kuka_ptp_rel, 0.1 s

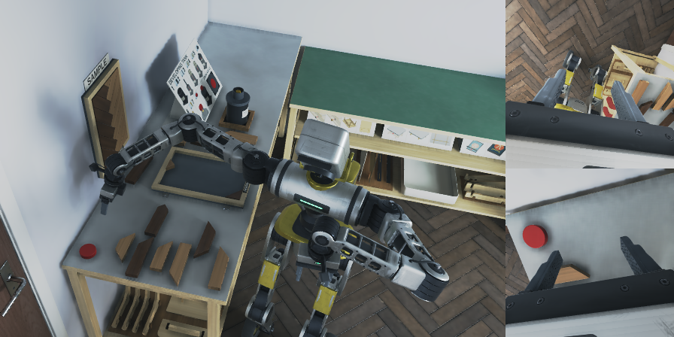R joints 82 106 -94 79 -97 69 -129, 247 -712 133, 7 -25 -97, -96 -26 0, 89. L joints 109 34 -77 113 -66 105 -81, 340 101 343, 0 0 -100, 26 -97 0, 69. Torso joints 429. Base. Camera 1161 239 1506, -67 -29 -68, -45 89 6

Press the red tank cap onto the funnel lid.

R: PTP_REL {A1 -0.95, A2 -4.15, A3 -0.60, A4 -3.36, A5 0.57, A6 -1.23, A7 0.99}
